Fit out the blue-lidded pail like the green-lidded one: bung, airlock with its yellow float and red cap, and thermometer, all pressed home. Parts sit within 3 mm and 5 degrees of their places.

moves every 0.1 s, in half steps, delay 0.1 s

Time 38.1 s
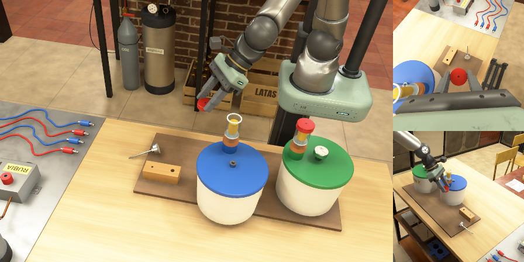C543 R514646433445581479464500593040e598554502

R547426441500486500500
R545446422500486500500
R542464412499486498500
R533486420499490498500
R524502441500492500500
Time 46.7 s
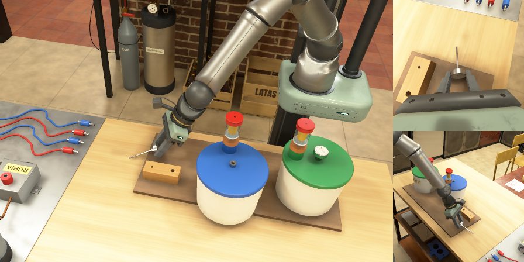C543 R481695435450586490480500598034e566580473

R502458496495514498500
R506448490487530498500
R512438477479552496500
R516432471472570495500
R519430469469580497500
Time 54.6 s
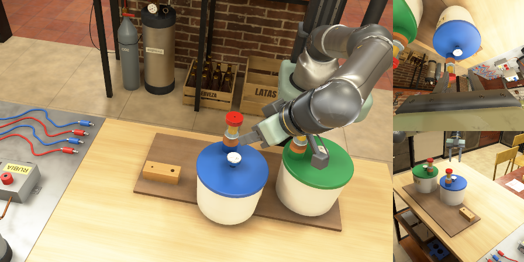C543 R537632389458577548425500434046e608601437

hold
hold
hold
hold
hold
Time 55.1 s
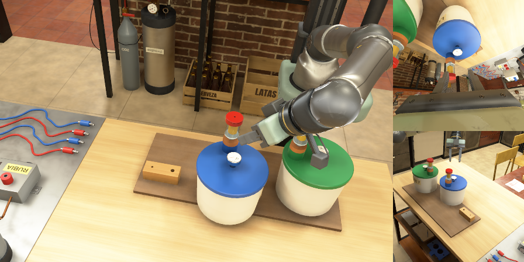C543 R537632389458577548425500434046e608601437

done
